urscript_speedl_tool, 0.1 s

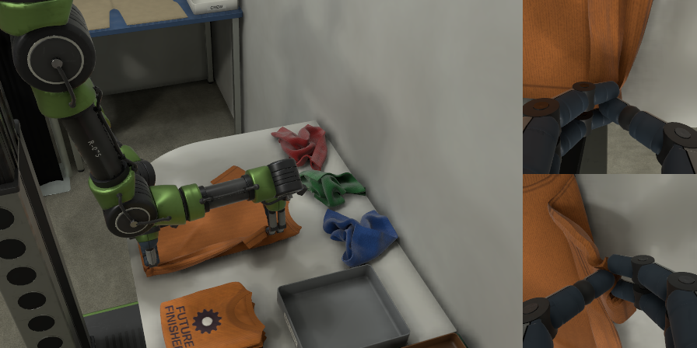R 33 1055 1023, 1 100 0, 30 0 -95, 0, tips 0 -5 141, 12 6 144, -12 7 144. L -271 1104 944, 1 100 0, 31 0 -95, 0, tips 0 0 140, 12 -1 143, -12 -2 143. Base. Camera 1152, 0 65 76, 100 0 0

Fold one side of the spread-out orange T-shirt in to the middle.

speedl(in_tool([-0.001, 0.060, 0.015, 0.00, 0.00, 0.00]), a=5) # right
rq_move(255) # right
set_thumb([0.000, 0.000, 0.000]) # right
set_index([0.000, 0.000, 0.000]) # right
set_middle([0.000, 0.000, 0.000]) # right
speedl(in_tool([0.001, 0.033, 0.007, 0.00, 0.00, 0.00]), a=5) # left
rq_move(255) # left
set_thumb([0.000, 0.000, 0.000]) # left
set_index([0.000, 0.000, 0.000]) # left
set_middle([0.000, 0.000, 0.000]) # left
set_base([0.000, 0.000, 0.00])
